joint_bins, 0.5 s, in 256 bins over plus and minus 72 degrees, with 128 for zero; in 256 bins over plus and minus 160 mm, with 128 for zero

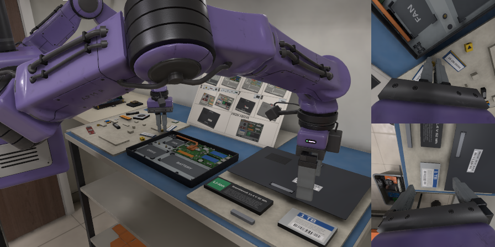R joints 130 50 30 80 97 83 -132, 556 -407 116, 0 0 -100, 87 50 0, 94. L joints 136 -2 1 100 11 -41 73, 512 243 34, 1 0 -100, -87 50 0, 10. Torso joints 699. Base. Camera 94 -742 445, 44 83 -35, 87 -48 -4

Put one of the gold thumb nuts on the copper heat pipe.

128 128 128 128 128 128 128 255 133 116 134 124 139 119 156 0 128 128 128 128
